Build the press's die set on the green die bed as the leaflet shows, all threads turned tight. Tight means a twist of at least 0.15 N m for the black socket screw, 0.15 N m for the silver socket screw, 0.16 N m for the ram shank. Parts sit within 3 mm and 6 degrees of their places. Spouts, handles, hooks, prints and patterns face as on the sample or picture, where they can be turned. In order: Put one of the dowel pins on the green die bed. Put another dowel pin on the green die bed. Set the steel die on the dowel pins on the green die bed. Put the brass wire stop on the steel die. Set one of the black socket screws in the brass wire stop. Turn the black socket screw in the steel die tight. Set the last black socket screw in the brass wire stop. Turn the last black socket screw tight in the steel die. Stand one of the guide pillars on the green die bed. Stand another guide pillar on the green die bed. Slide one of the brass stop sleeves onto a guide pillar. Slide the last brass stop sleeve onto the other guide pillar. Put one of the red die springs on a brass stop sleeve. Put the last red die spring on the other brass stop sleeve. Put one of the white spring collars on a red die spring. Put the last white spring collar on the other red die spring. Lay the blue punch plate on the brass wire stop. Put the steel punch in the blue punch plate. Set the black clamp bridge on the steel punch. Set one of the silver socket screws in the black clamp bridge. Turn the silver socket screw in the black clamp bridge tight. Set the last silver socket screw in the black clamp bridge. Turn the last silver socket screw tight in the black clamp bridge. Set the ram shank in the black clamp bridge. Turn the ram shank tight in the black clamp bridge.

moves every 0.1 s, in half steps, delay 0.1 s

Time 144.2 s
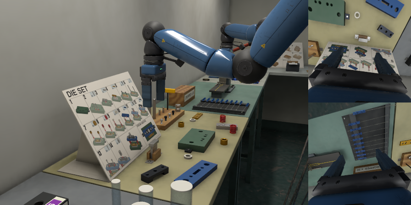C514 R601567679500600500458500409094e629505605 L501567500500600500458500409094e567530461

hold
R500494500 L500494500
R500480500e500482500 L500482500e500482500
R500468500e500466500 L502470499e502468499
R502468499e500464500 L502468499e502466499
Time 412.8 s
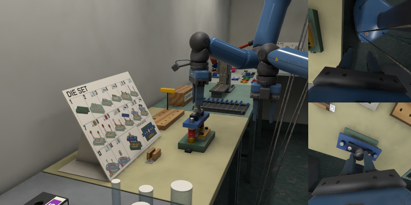C514 R542576532500600500494500600027e611535568 L597585507500600500592500460044e640529439

R498500501500610500500
R498500501500610500500
R498500501500610500500
R499500503500610500500
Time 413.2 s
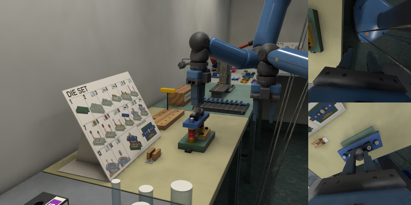C514 R542576531500600500570500571027e611535568 L597585507500600500592500460044e640529439

R499500503500612500500
R499500503500612500500
R499500503501610502500
R501500502501610502500
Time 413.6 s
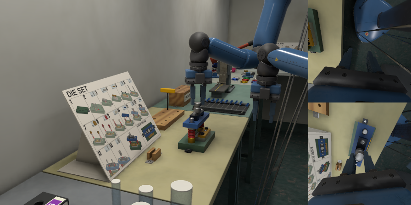C514 R542576531500600500600500494027e610535568 L597585507500600500592500460044e640529439

R499500503500610500500
R499500503500610500500
R501500502500610500500
R501500502500610500500
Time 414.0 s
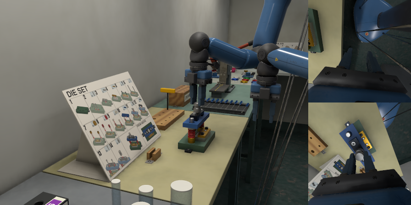C514 R542576531500600500562500422027e611535568 L597585507500600500592500460044e639529439

R501500502500610500500
R501500502500610500500
R501500502500610500500
R501500502500610500500
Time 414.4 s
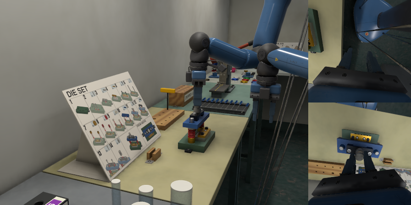C514 R542576532500600500482500402027e611535569 L597585507500600500592500460044e639529439

R501500502500608500500
R501500502500610500500
R500500500500610500500
R500500500500608500500
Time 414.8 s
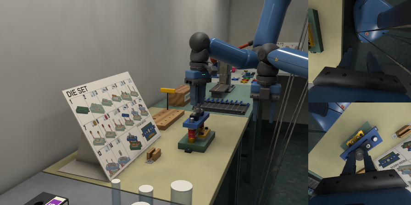C514 R542576532500600500415500448027e611535569 L597585507500600500592500460044e639529439

R500500500500610500500
R500500500500610500500
R500500500500610500500
R500500500500610500500
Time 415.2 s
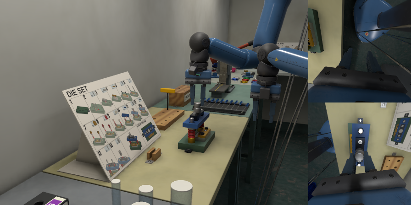C514 R542576532500600500404500529027e611535569 L597585507500600500592500460044e640529439

R500500500500602500500
R500500500500562500500
hold
R500500500500504500500
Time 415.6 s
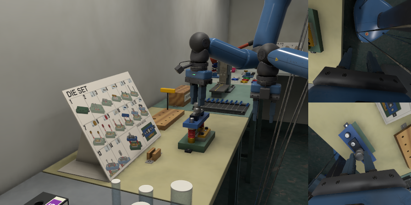C514 R542576532500600500436500577027e611535569 L597585507500600500592500460044e640529439

hold
hold
R500502500500486500510
R500502500500466500506
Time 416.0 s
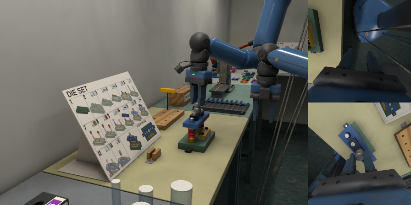C514 R542576532500600500436500577027e611535569 L597585507500600500592500460044e639529439

R500502500500432500500
R500502500500400500500
R500502500500388500500
R500500500500386500500
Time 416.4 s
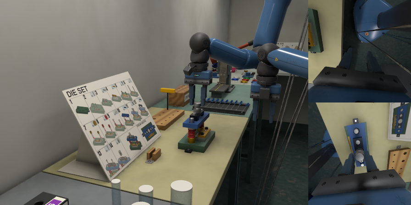C514 R542577532500600500404500528033e611535569 L597585507500600500592500460044e639530439

R500500500500384500500
R500500500500384500500
R500500500500384500500
R500500500500386500500
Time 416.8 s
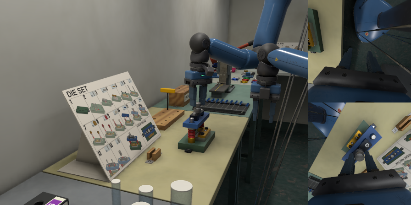C514 R542577532500600500418500443033e611535569 L597585507500600500592500460044e639529439

R500500500500386500500
R500502500500384500500
R500502500500384500500
R500500500500384500500
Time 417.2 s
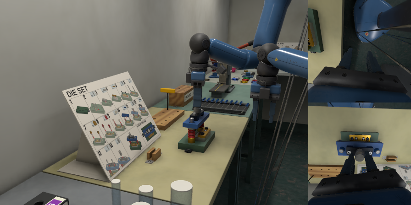C514 R542577532500600500492500400033e611535569 L597585507500600500592500460044e640529439

R500500500500384500500
R500500500500386500500
R500500500500386500500
R500500500501384502500
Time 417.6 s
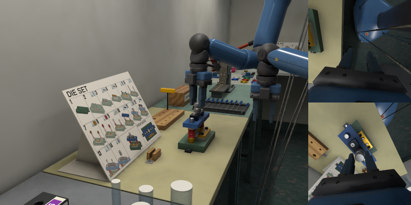C514 R542577532500600499572499431033e611535569 L597585507500600500592500460044e640529439

R500500500501384502500
R500500500500386500500
R500500500500386500500
R501500502500384500500
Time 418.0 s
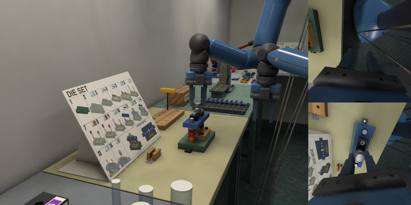C514 R542577532500600500599500512033e611535569 L597585507500600500592500460044e639529439

R501502502500384500500
R500502500500384500500
R500500500501384502500
R500500500501396502467
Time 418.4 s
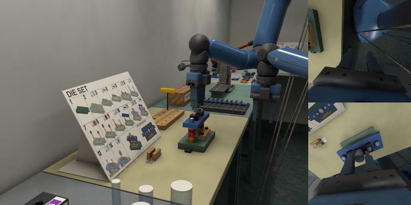C514 R542578532500600500553500585033e611535569 L597585507500600500592500460044e640529439

R502500499500448500500
R500500500500508500500
R500500500500562500500
R500500500500600500500
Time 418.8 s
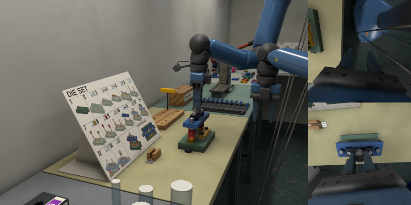C514 R542578532500600500533500594027e611535569 L597585507500600500592500460044e640529439

R500500500500614500500
R500500500500616500500
R500500500500616500500
R500500500500614500500
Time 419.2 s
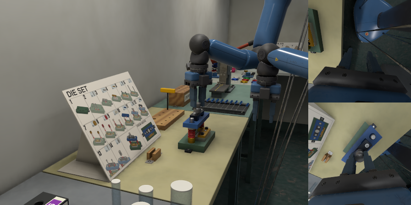C514 R542578532500600500593500536027e611535569 L597585507500600500592500460044e640529439

R500500500500616500500
R500500500500616500500
R500500500500614500500
R500500500500616500500
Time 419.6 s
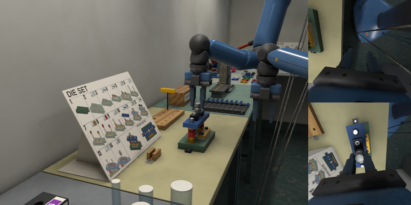C514 R542578532500600500587500451027e611535569 L597585507500600500592500460044e639529439

R500500500500616500500
R500500500500616500500
R500500500500616500500
R500500500500616500500
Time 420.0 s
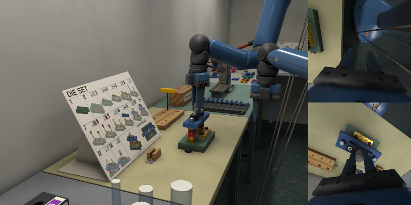C514 R542578532500600500517500401027e611535569 L597585507500600500592500460044e639529439

R500500500500614500500
R500500500500614500500
R500500500500616500500
R500500500500616500500
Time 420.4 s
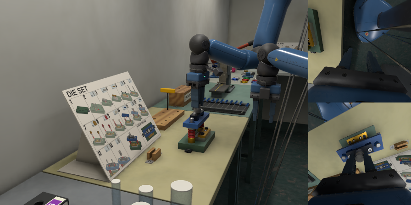C514 R542578532500600500434500425027e611535569 L597585507500600500592500460044e640529439

R500500500500616500500
R500500500500616500500
R500500500500616500500
R500500500500614500500
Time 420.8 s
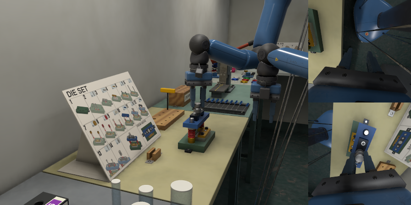C514 R542578532500600500400500504027e611535569 L597585507500600500592500460044e640529439

R500500500500614500500
R500500500500608500500
R500498500500566500500
R500498500500522500500
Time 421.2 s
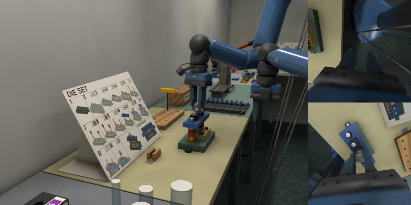C514 R542578532500600500434500575027e611535569 L597585507500600500592500460044e640529439

hold
hold
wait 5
R500498500500488500510
R500496500500468500506
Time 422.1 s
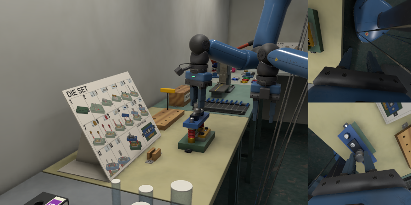C514 R542578532500600500436500577027e611535569 L597585507500600500592500460044e640529439

R500496500500432500500
R500496500500400500500
R500500500500388500500
R500500500500386500500
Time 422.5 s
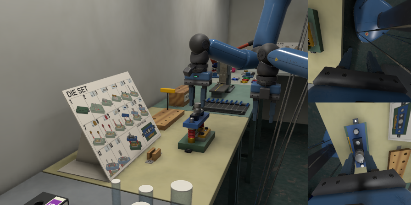C514 R542578532500600500404500528033e611535569 L597585507500600500592500460044e639529439

R500500500500384500500
R500500500500384500500
R501500502500384500500
R501500502500386500500
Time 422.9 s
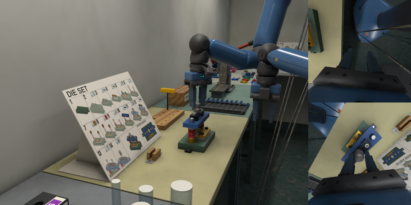C514 R542578531500600500418500443033e611535569 L597585507500600500592500460044e639529439

R500500500500386500500
R500500500500384500500
R500498500500384500500
R500498500500386500500
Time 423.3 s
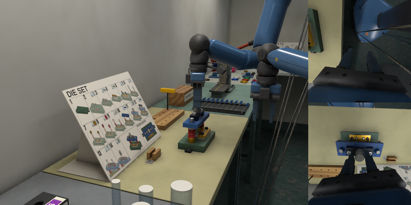C514 R542578532500600500492500400033e611535569 L597585507500600500592500460044e640529439

R500500500500384500500
R500500500500384500500
R500500500500386500500
R500498500501386502500
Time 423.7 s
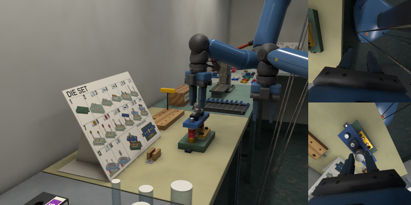C514 R542578532500600499572499431033e611535569 L597585507500600500592500460044e639529439

R500498500501384502500
R502500499500384500500
R502500499500384500500
R500500500500384500500
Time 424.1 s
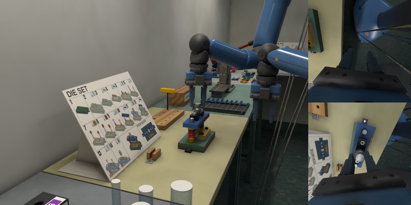C514 R542578531500600500599500512033e611535569 L597585507500600500592500460044e639529439

R500500500500386500500
R500498500500386500500
R500498500500384500500
R500500500500394500467
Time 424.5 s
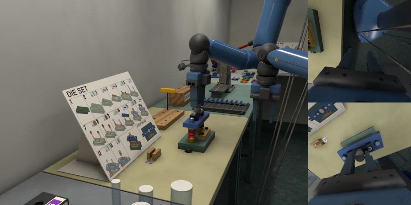C514 R542577531500600500553500585033e611535569 L597585507500600500592500460044e640529439

R501500502500448500500
R501500502500510500500
R500500500500562500500
R500500500500598500500
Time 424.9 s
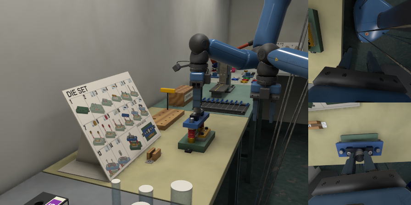C514 R542577532500600500533500594027e611535569 L597585507500600500592500460044e639529439

R500500500500614500500
R500500500500616500500
R500500500500614500500
R500500500500614500500
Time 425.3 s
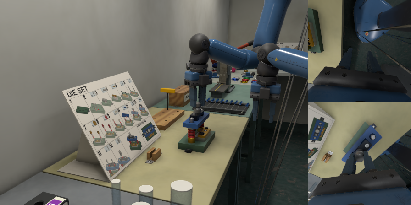C514 R542578532500600500593500536027e611535569 L597585507500600500592500460044e639529439

R500500500500616500500
R500500500500616500500
R500500500500616500500
R499500498500616500500
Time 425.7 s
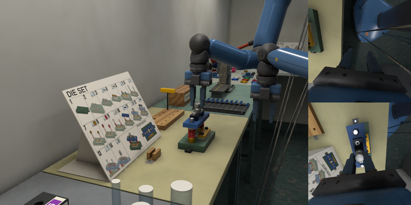C514 R542578532500600500587500451027e611535569 L597585507500600500592500460044e640529439

R497500499500616500500
R498500501500614500500
R498500501500614500500
R498500501500616500500
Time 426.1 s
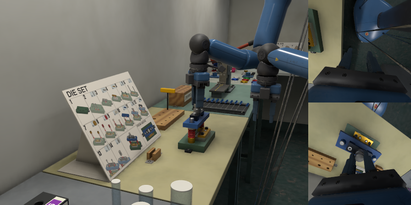C514 R542578532500600500517500402027e611535569 L597585507500600500592500460044e640529439

R498500501500616500500
R498500501500616500500
R498500501500616500500
R498500501500616500500
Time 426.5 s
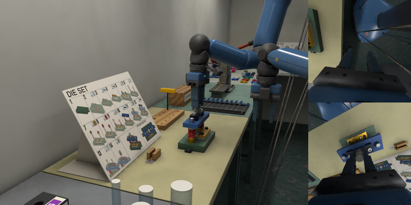C514 R542578532500600500434500425027e611535569 L597585507500600500592500460044e640529439

R500500500500616500500
R500500500500616500500
R498500501500614500500
R498500501500614500500
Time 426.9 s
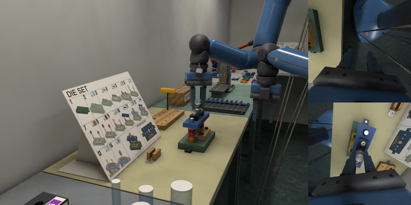C514 R542578531500600500400500504027e611535569 L597585507500600500592500460044e639529439

R500500500500616500500
R500500500500608500500
R500500500500566500500
hold
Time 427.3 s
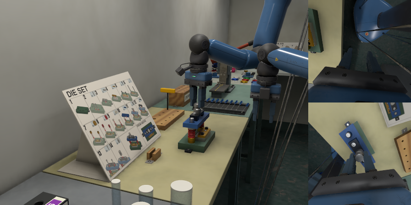C514 R542578532500600500434500575027e611535569 L597585507500600500592500460044e639529439

R500500500500504500500
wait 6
R500502500
hold
hold
R500502500500486500510
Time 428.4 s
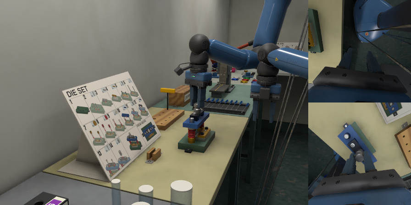C514 R542578532500600500437500578027e611535569 L597585507500600500592500460044e639529439

R500502500500466500506
R500502500500434500500
R500500500500404500500
R500498500498390501500
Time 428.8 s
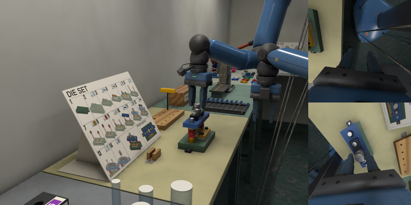C514 R542578532500600500418500557033e611535569 L597585507500600500592500460044e640530439

R500498500500388500500
R501500502500388500500
R500500500500388500500
R500500500500388500500
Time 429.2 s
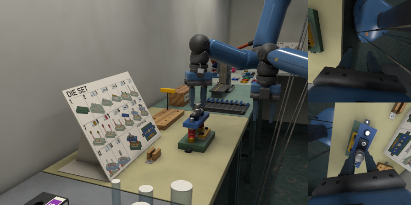C514 R542578532500600500403500476033e611535569 L597585507500600500592500460044e639529439

R500498500500388500500
R500498500500388500500
R500500500500388500500
R500500500500388500500
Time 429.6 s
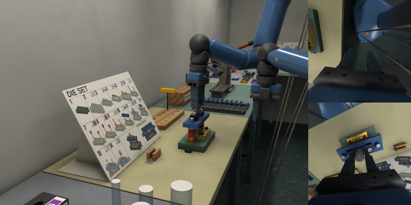C514 R542578532500600500455500411033e611535569 L597585507500600500592500460044e639529439

R500500500500388500500
R500500500500388500500
R500500500500388500500
R500498500500388500500
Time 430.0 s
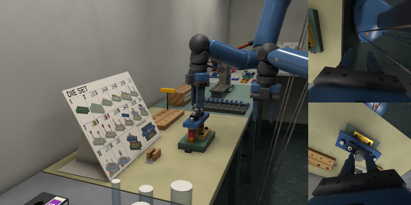C514 R542578532500600500539500408033e611535569 L597585507500600500592500460044e640529439

R500498500500388500500
R500500500500388500500
R501500502501388502500
R500498500501388502500
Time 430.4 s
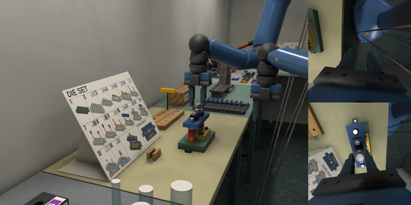C514 R542578532500600500595499470033e611535569 L597585507500600500592500460044e639529439

R500498500500388500500
R500500500500388500500
R500500500500388500500
R500500500500388500500
